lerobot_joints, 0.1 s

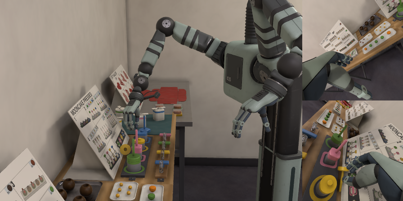R joints 123 24 14 105 -14 -1 -53, 519 -125 103, -4 16 -99, 75 66 8, 17, tips 13 24 105, 20 54 106, 5 54 106, -8 34 55. L joints 156 11 -82 126 -62 -16 -48, 307 471 273, 0 0 -100, -100 0 0, 81, tips 13 10 103, 18 -89 104, 3 -89 105, -11 -90 102. Torso joints 807. Base. Camera 805 1329 625, -23 -94 -26, -97 25 -2
{"right_j1.pos": 123.3, "right_j2.pos": 23.8, "right_j3.pos": 14.1, "right_j4.pos": 104.7, "right_j5.pos": -13.7, "right_j6.pos": -1.1, "right_j7.pos": -52.9, "right_grip.pos": 21, "right_thumb_x.pos": 13.0, "right_thumb_y.pos": 24.4, "right_thumb_z.pos": 104.7, "right_index_x.pos": 20.0, "right_index_y.pos": 54.0, "right_index_z.pos": 105.5, "right_middle_x.pos": 5.2, "right_middle_y.pos": 54.2, "right_middle_z.pos": 105.6, "right_ring_x.pos": -8.1, "right_ring_y.pos": 34.2, "right_ring_z.pos": 55.0, "left_j1.pos": 156.5, "left_j2.pos": 10.8, "left_j3.pos": -82.4, "left_j4.pos": 125.7, "left_j5.pos": -62.2, "left_j6.pos": -15.8, "left_j7.pos": -48.3, "left_grip.pos": 100, "left_thumb_x.pos": 12.6, "left_thumb_y.pos": 10.3, "left_thumb_z.pos": 103.3, "left_index_x.pos": 17.8, "left_index_y.pos": -89.0, "left_index_z.pos": 104.3, "left_middle_x.pos": 3.3, "left_middle_y.pos": -89.5, "left_middle_z.pos": 105.3, "left_ring_x.pos": -10.6, "left_ring_y.pos": -90.1, "left_ring_z.pos": 102.1, "t1.pos": 807.3, "forward.pos": 0.0, "left.pos": 0.0, "turn_left.pos": 0.0}

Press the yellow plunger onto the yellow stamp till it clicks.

{"right_j1.pos": 123.9, "right_j2.pos": 24.4, "right_j3.pos": 15.3, "right_j4.pos": 107.6, "right_j5.pos": -10.8, "right_j6.pos": 6.5, "right_j7.pos": -45.4, "right_grip.pos": 21, "right_thumb_x.pos": 13.0, "right_thumb_y.pos": 24.7, "right_thumb_z.pos": 104.7, "right_index_x.pos": 19.9, "right_index_y.pos": 53.9, "right_index_z.pos": 105.5, "right_middle_x.pos": 5.2, "right_middle_y.pos": 54.1, "right_middle_z.pos": 105.6, "right_ring_x.pos": -8.1, "right_ring_y.pos": 34.2, "right_ring_z.pos": 55.1, "left_j1.pos": 156.5, "left_j2.pos": 10.8, "left_j3.pos": -82.4, "left_j4.pos": 125.7, "left_j5.pos": -62.2, "left_j6.pos": -15.8, "left_j7.pos": -48.3, "left_grip.pos": 100, "left_thumb_x.pos": 12.6, "left_thumb_y.pos": 10.3, "left_thumb_z.pos": 103.3, "left_index_x.pos": 17.8, "left_index_y.pos": -89.0, "left_index_z.pos": 104.3, "left_middle_x.pos": 3.3, "left_middle_y.pos": -89.5, "left_middle_z.pos": 105.3, "left_ring_x.pos": -10.6, "left_ring_y.pos": -90.1, "left_ring_z.pos": 102.1, "t1.pos": 807.3, "forward.pos": 0.1, "left.pos": 0.0, "turn_left.pos": 0.0}
